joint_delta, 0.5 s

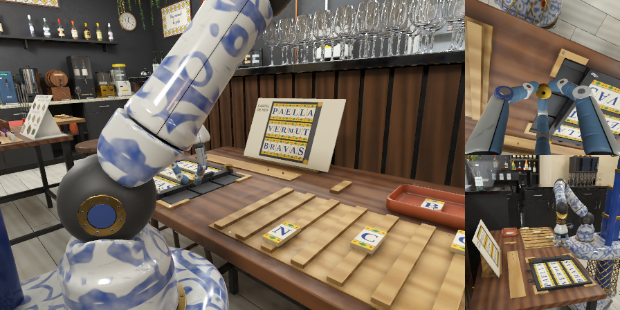R joints 31 40 88 121 -44 66 -1, 349 215 57, 0 0 -100, 17 98 0, 20, tips 0 -15 146, 16 10 146, -17 10 146. Torso joints 389. Base. Camera -63 -344 291, 68 69 -25, 70 -71 -4

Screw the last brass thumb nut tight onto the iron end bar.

R318588513444426572201485t500510495i486492493m511493494 T501 B500500500
